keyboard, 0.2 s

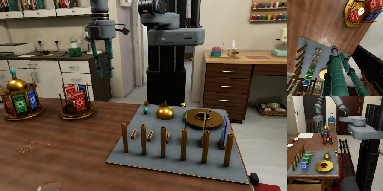R -156 196 742, 0 100 0, -78 0 62, 34. Base. Camera 430, -1 37 93, 100 4 0

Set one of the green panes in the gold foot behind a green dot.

> d41 f7 s22 q3
